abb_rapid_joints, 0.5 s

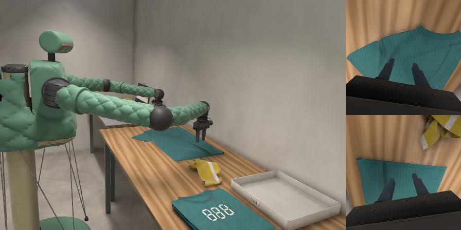R joints 81 44 -86 84 84 -87 -70, 900 -306 119, 0 0 -100, -94 -34 0, 47. L joints 81 46 -87 95 83 -87 -45, 833 252 118, 0 0 -100, 100 -8 0, 48. Torso joints 650. Base. Camera 41 -1653 644, 43 88 -23, 90 -43 5
T_ROB_R: MoveAbsJ [81.4,44.3,-85.6,83.8,83.6,-87.1,-70.3], vmax, fine, tool0;
T_ROB_R: g_MoveTo 47.1;
T_ROB_L: MoveAbsJ [81.5,46.0,-87.0,95.3,83.3,-87.0,-45.2], vmax, fine, tool0;
T_ROB_L: g_MoveTo 48.5;
Set_torso [649.9];
Set_base [0.0,0.0,0.0];

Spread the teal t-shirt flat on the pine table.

T_ROB_R: MoveAbsJ [80.3,50.1,-86.4,95.6,83.0,-86.3,-76.1], vmax, fine, tool0;
T_ROB_R: g_MoveTo 42.5;
T_ROB_L: MoveAbsJ [79.9,49.6,-87.6,109.7,81.9,-87.0,-37.9], vmax, fine, tool0;
T_ROB_L: g_MoveTo 45.5;
Set_base [0.1,-0.1,0.0];
